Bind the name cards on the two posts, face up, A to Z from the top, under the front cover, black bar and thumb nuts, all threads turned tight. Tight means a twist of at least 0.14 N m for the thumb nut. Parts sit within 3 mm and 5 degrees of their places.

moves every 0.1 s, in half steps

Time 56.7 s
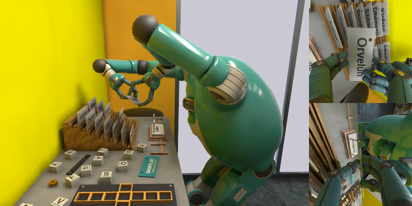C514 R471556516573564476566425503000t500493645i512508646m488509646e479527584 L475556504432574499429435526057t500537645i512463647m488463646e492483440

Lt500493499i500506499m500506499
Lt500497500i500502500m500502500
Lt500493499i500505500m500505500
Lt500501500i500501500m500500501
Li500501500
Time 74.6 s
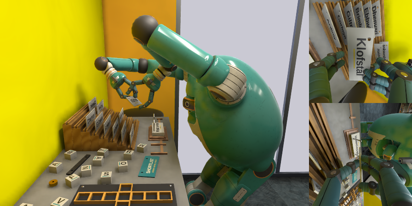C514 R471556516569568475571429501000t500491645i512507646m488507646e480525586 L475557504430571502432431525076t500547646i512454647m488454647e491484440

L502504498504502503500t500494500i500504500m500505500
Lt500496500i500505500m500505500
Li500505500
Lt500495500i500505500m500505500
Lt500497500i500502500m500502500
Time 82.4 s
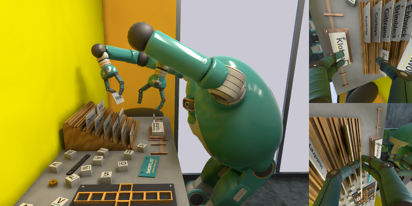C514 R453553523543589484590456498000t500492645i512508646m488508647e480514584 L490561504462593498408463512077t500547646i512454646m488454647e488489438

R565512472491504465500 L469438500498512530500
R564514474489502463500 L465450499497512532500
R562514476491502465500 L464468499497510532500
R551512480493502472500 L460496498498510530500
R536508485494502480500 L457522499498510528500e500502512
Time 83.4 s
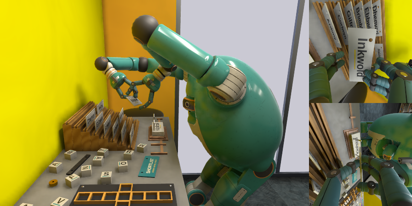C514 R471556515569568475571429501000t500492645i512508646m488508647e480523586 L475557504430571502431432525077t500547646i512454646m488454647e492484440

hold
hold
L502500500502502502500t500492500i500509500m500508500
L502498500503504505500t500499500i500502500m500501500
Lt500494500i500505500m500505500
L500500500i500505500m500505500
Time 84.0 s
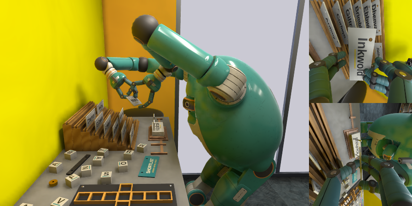C514 R471556515569568475571429501000t500492645i512508646m488508647e480523586 L475557504429570505433430525069t500544646i512458646m488457647e492484439

Lm500505500
Lt500495500i500505500m500505500
Lt500497500i500502500m500502500
Lt500491498i500506499m500506499
Lt500497500i500502500m500502500
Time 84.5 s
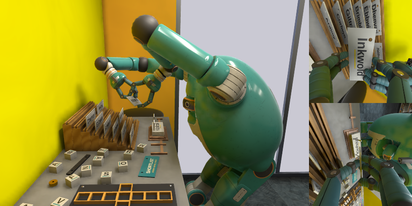C514 R471556515569568475571429501000t500492645i512508646m488508647e480523586 L475557504429570505433430525054t500535645i512465646m488465646e492484439

Lt500493499i500506500m500506500
Ri500490495 Lt500501500i500500501m500501500
Lt500501500
Rt500507497i500492497m500492497 Lt500501500
Rt500502499i500497499m500497499
Rt500499500i500501500m500501500
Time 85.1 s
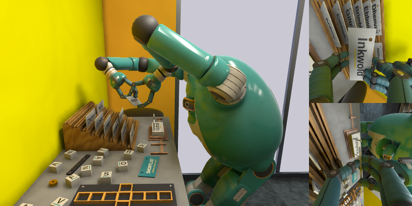C514 R471556515569568475571429501000t500492645i512508646m488508647e480523586 L475557504429570505433430525055t500537645i512464647m488465647e492484439

Rt500498500i500502500m500502500
Rt500497500i500503500m500503500
Rt500496500i500504500m500504500
Rt500497500m500504500
Rt500498500 Lt500499500
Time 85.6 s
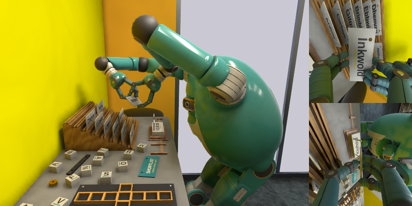C514 R471556515569568475571429501009t500487645i512513647m488513647e480523586 L475557504429570505433430525055t500537645i512464647m488465647e492484439

R498498502 L502502498
R487490505t500499501 L511510496
R473482511501498504500 L522518494499498496500
R460484518505498517500t500499500e501474494 L529520496501494486500
R450490524507498528500 L533518499503492476500
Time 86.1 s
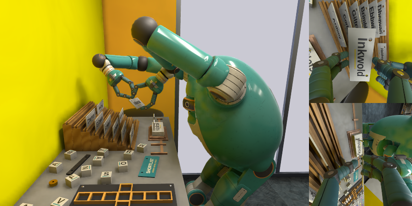C514 R467554517567570476573431501011t500486646i512513647m488514647e479520585 L479560503431572504431432524055t500537645i512464647m488465647e491485440

R447494528508498532500 L531514500502492472500t500499500
R449498528510496533500 L526512501502490472500
R451498529509496535500 L526512503502490470500e494510491
R452500527509498535500 L526510503502490470500
R452498527509498535500 L526510501502490470500
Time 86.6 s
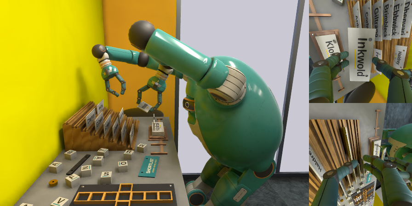C514 R451553526539591484592460498012t500485645i512514647m488514647e481514585 L488564503455589500412455515055t500537645i512464647m488465647e489489438

R452500525510496533500e511482506 L526510501502490470500
R452500525510496533500e511478508 L524510503502490470500t500498500
R452500527507498534500 L524510503502490472500
R454504527507498534500 L526512503502492472500
R454508523509496535500 L526514503502492470500t500499500
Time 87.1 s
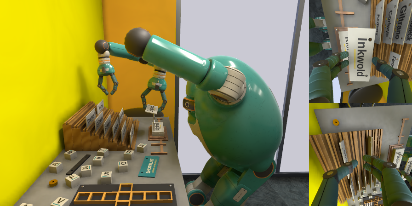C514 R437554533509599493600491499012t500485645i512514647m488514647e484510589 L496568504481598499402482506055t500536646i512464647m488465647e485495435

R460516518510498533500 L524520501502490472500i500501499
R467526512508498530500 L525528499503492476500
R478528508507498524500 L518530502501496484500
R487522503505498517500 L508528500499498494500i500501500
R494512501 L504518499
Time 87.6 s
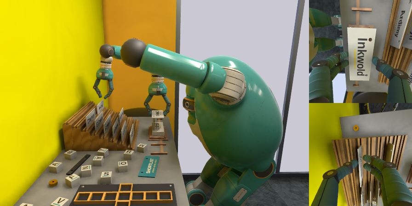C514 R428559537484599500599516501012t500485645i512514647m488514647e486512592 L501575504500600500400500500055t500536646i512464646m488465647e482503434

hold
Lm500501501
Li500502500
hold
Lm500501500
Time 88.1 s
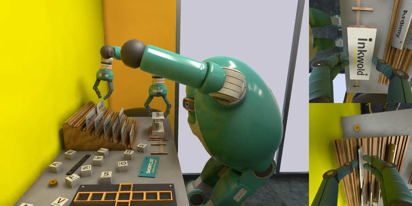C514 R428560537483599500599517501012t500485645i512514647m488514647e486512593 L501575504500600500400500500055t500536646i512465647m488465647e482503434

hold
Lm500501499
R500502498
R500506498500500502500 L498502502502500498500
R498514500 L498506502506498499500
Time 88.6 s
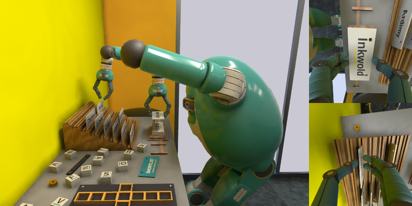C514 R428560536483599500599517501012t500485645i512514647m488514647e486512593 L501575504500600500400500500054t500536646i512465647m488465647e482503434

R496522501 L500510500
R494528499 L500512498
R496524499 L500512500
R498516500 L500510500
L500506500
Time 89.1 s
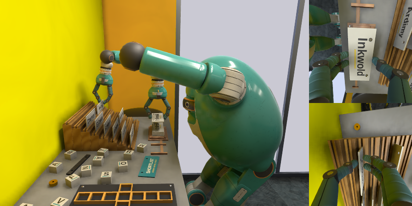C514 R427566536482598500598518501012t500485645i512514647m488514647e485515593 L501578504500600502400500499054t500536646i512465647m488465647e481505433

R500502500
Lt500499499
hold
Rt500503500i500496500m500495499 L500502500
Rt500504500i500495500m500494499 L502512500
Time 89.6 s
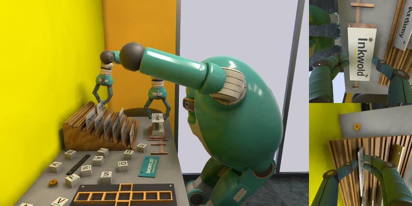C514 R427566536482598500598518501012t500485645i512513647m488514647e485515593 L501579504500600502400500499055t500536645i512465647m488465647e481505433

Rt500504501i500495500m500494500 L502522500
Rt500504500i500495500m500495500 L500534500
Rt500505500i500495500m500495500 L500540498t500498500
Rt500503499i500498499m500498499 L500534498500502500500
Rt500508496i500495497m500495497 L500524500t500498501
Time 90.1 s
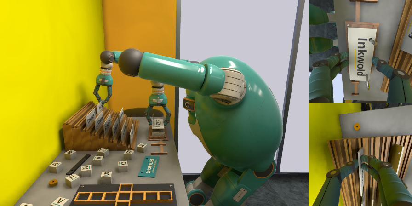C514 R427566536482598500598518501001t500489646i512508647m488508647e485515593 L501587504500600502400500500054t500536645i512465647m488465647e480510434

Rt500512493i500491495m500491495 L500514500
Rt500512493m500490495 L500504500
Ri500490496
Rt500512495
R500496500 Lt500503500i500497500m500497500
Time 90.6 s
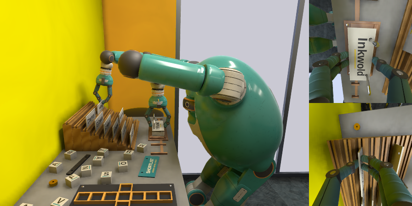C514 R427566536483598500598517501000t500491645i512507646m488507646e485515593 L501589504500600502400500500054t500536646i512465647m488465647e480512434

R502480500i500491496 Lt500511499i500489500m500488499
R506458499500500498500 Lt500513499i500487500m500488500
R518436493498500491500e502468490 Lt500508500i500492500m500492500
R531430486495502485500 L500498500
R545454481495502476500 L500484500500500502500
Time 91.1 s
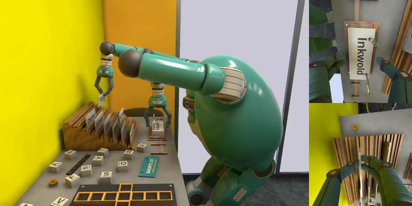C514 R431554535488599498599512500000t500491645i512507646m488507646e486509591 L501589504500600502400500500077t500548646i512454647m488454647e480511434

R552488476493502466500 L496466499499500504500t500499500
R550500474491504463500 L485444501497504514500
R550506474491504463500 L477430501498508522500
R552508474491504463500 L473428501496510528500
R552508474489504463500e491512492 L471434500496510532500e527436510
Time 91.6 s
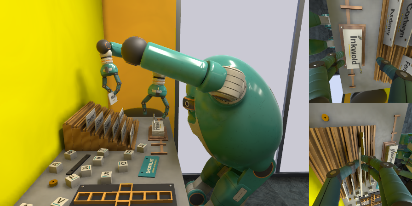C514 R446553528521597490598478498000t500491645i512507646m488507646e483512587 L497573504485599501401485505077t500547646i512454647m488454646e483499435

R550508474489502463500 L469436500496510532500e529438508
R550508476491504463500 L469436500497510532500
R552508474491504463500 L469436500497510532500
R552510474491502463500 L469440500496510532500
R552508474489502465500 L465452499495510534500
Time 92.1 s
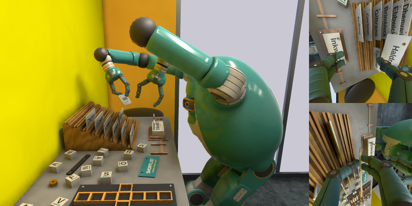C514 R461555520552583481584446499000t500491645i512507646m488507646e481517586 L488556504455590500412456515077t500547646i512454647m488454646e491485436

R550508476491504465500 L464470499497510534500
R541508480493504472500e496518499 L460500498497510532500
R528506485496502481500 L458524497496510528500
R514502493 L465530499498508522500
R504500499498500498500 L477522501499504516500
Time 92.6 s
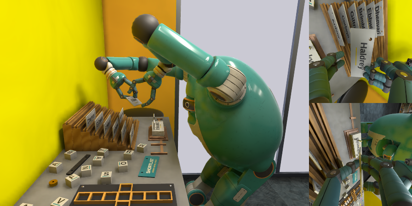C514 R471556515569568475571429500000t500491645i512507646m488507646e480522586 L477556504433574503429434524077t500547646i512454647m488454646e492484438

L488514500
hold
L500500500500500500500
hold
L500500500
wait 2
Lt500492500i500508500m500509500
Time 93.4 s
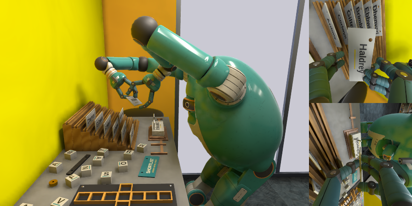C514 R471556516569568475571429501000t500491645i512507646m488507646e480522586 L475557504430571503431432524077t500547646i512454647m488454646e491485439

L502502500500502500500t500499500i500501500m500502500
Lt500494500i500505500m500505500
Lt500496500i500505500m500505500
Li500505500
Lt500495500i500505500m500505500
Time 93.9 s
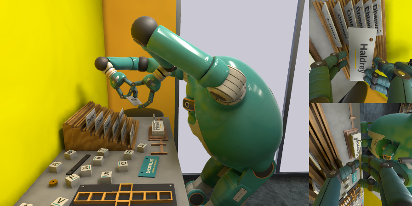C514 R471556516569568475571429501000t500491645i512507646m488507646e480522586 L475557504430571504432432525063t500540646i512460647m488461647e491485439

Lt500497500i500502500m500502500
Lt500491498i500506499m500506499
Lt500497500i500502500m500502500
Lt500500501
Lt500501500
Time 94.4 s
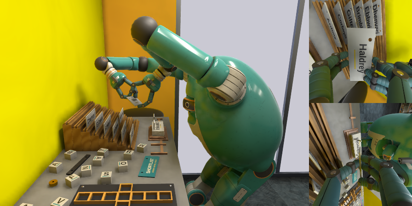C514 R471556516569568475571429501000t500491645i512507646m488507646e480522586 L475557504430571504432432525054t500536645i512464647m488465646e491485439

Li500501500
Rt500509496i500492497m500493497
Rt500503499i500497499m500498499
Rt500499500i500501500m500501500 Lt500499500
Rt500498500i500502500m500502500
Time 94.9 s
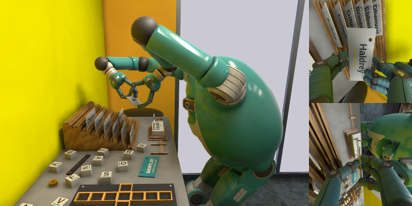C514 R471556516569568475571429501001t500490645i512508647m488508647e480522586 L475557504430571504432432525055t500537645i512464647m488465647e491485439

Rt500497500i500503500m500503500
Rt500496500i500504500m500504500
Ri500504500
Lt500499500
R498498500i500502500m500502500 L502500498
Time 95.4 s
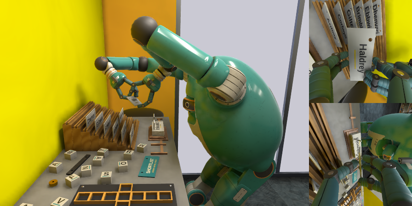C514 R471556516569568475571429501009t500486645i512512647m488512647e480522586 L475557504430571504432432525055t500537645i512464647m488465647e491485439

R488490500500500502500t500499500 L511508496e503496507
R478484498501500506500 L520516494499498496500i500501500
R477490483505498517500 L529520496501496486500
R478500467507496528500 L533520497502492478500t500498500
R482506458508496532500 L531516498501492474500i500502499
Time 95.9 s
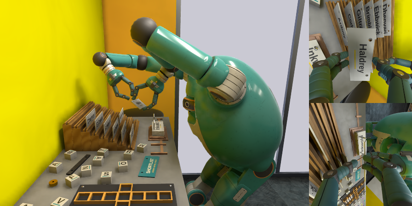C514 R466554512560577478579438500012t500485645i512514647m488514647e478519582 L481561503437577502425438522055t500536645i512464647m488465647e490486440

R486510456510498533500 L530512502502492470500
R486510456510498533500 L528510504502490470500
R486510458507498534500e495474474 L526510503502490470500
R486512458507498534500e495474473 L524510503502492472500
R486512458510498533500e494478468 L526512501502492472500i500502500
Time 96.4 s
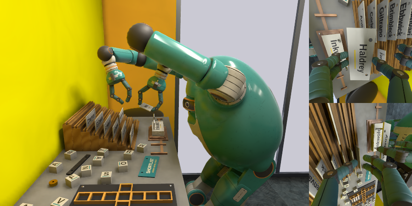C514 R461558500533593486594467498012t500485645i512514647m488514647e476513574 L489565503461592499409461515054t500536645i512465646m488465647e487491437

R487514463508496532500e496482471 L526512501504490472500
R488522469508496532500e495488476 L526512501502490470500i500502501
R491528476509498535500e498488481 L526510503502490470500
R491534484509498535500e499490485 L526514503502492472500
R490536490508498532500 L524520501501492474500
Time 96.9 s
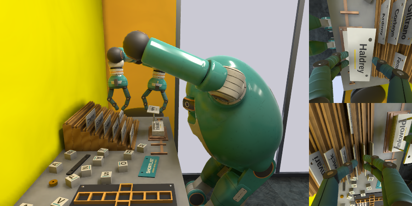C514 R457564492502600495600498499012t500485645i512514647m488514647e475509567 L497568504488599499401488506054t500536645i512465647m488465647e484497434

R493540496508498530500 L524528501503492476500t500499500
R494532499505498524500 L516530501501496484500e492520498
R496522499503498517500 L508528500i500502499e496510501
R498510500 L504516501e497508504
R500504500 L502506500
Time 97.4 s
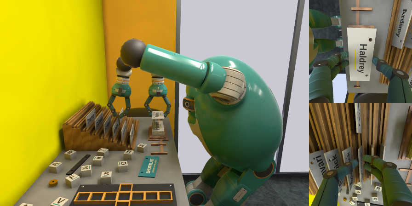C514 R456572492483599499599517501012t500485645i512514647m488514647e475509566 L502575504500600500400500502055t500536646i512465647m488465647e482503434

hold
hold
hold
R498506502 L500502500500498500500
R496514501 L500506502t500498500
R496522501 L500510502500498500500
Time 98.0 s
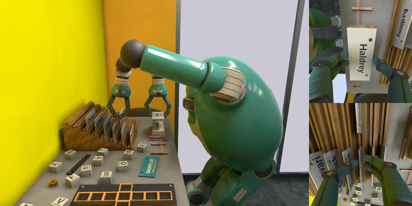C514 R455573492483599499599517501012t500485645i512514647m488514647e475510566 L502576504500600500400500501055t500536646i512465646m488465647e482503434

R496526501 L498512500i500501500
R496524499 L500512498
R496516499 L500512498
R500508500 L500508500
hold
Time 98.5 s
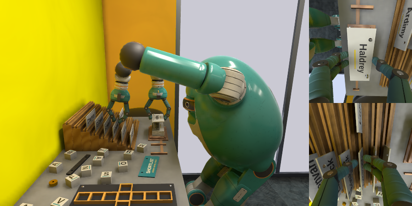C514 R454578492483599499599517501012t500485645i512514647m488514647e474513566 L501579504500600500400500501054t500536646i512465647m488465647e481505435

hold
hold
Rt500505500i500495500m500495500 L500518500504500501500
L500538500506500501500i500502500
Rt500505500i500495500m500495500 L500544498506500501500
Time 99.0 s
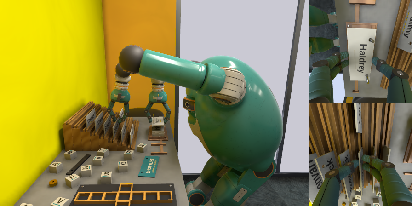C514 R454578492483599499599517501004t500489645i512510647m488510647e474513566 L501584504499600502400499501054t500536646i512465647m488465647e481507434

Rt500505500i500494500m500495500 L500538498
Rt500505500i500494500m500495500 L500520500502500500500
Rt500502499i500498499m500498499 L500506500
Rt500507496i500495497m500495497 Lt500499499
Rt500512493i500491495m500492495
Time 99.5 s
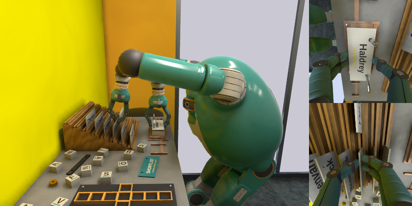C514 R454578492483599499599517501000t500491645i512508647m488508646e474513566 L501588504499600504400499501055t500536645i512465647m488465647e480511434

R498498500t500513494i500490495m500491496 Lt500503500i500498500m500496500
R498480500m500491496 Lt500511500i500489500m500489500
R500456500 Lt500513500i500487500
R503432507499500494500e511464508 Lt500508500i500491500e500498500
R505422513497502487500e515462517 L500498500t500502500i500497500
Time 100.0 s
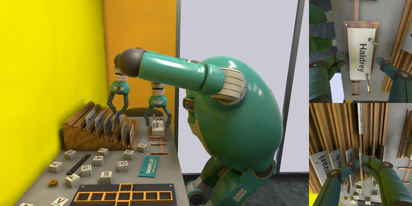C514 R455567493486599499599514501000t500492645i512508647m488508646e475509566 L501588504499600504400499501077t500548645i512454647m488455647e480511434

R507442524495502476500 L500488502
R512470533493502466500 L498472502500500502500
R513482535491504463500 L490452500498504510500
R513488535489504463500 L482438498496506518500
R516490534489502463500 L478436499497506524500
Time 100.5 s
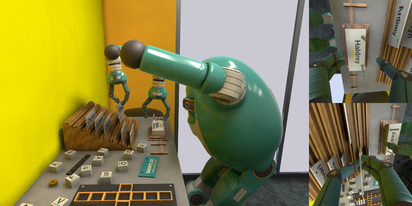C514 R459559502518598490598482498000t500492645i512508647m488508646e477509575 L498576504489599503401489504077t500547645i512454647m488454647e482503434

R516492534491502463500 L475442501497508526500
R518492532491504463500 L473444501496508528500e523444507
R520494533491504463500 L471446500496508530500
R522494531491502463500 L471446500496510530500
R523496527491502463500e506516520 L471446500496510528500
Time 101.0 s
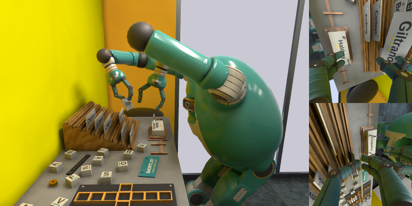C514 R465557510550585481586449499000t500492645i512508647m488508646e479516581 L490561504463593501408463513077t500547645i512454647m488454647e488489435

R525498526491504463500e506518520 L471446500496508528500
R526498524493504466500 L472452498496508528500
R522500521493502474500 L469468500496508528500
R516500513495502483500 L467490499496508528500
R507498506498500489500 L464512499496508528500
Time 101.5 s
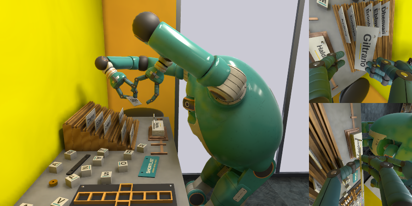C514 R471556515567570475572431501000t500492645i512508647m488508646e480521586 L482552504442582502420443520077t500547645i512454647m488454647e493482436

R502500500 L464528499497508526500
L472528498496506520500
L482520500498504512500
L492510500501502506500
L498504500
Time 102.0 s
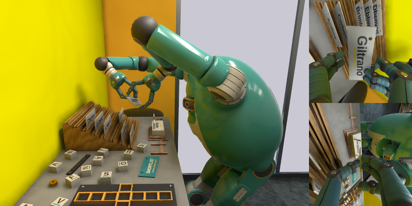C514 R471556515569568475571429501000t500492645i512508647m488508646e480521586 L475557504430571503431432525077t500547645i512454647m488454647e491484439

hold
hold
hold
L500500498498498502500t500491500i500508500m500508500
L499500496497498504500t500498500i500501500m500501500
Lt500494500i500504500m500505500
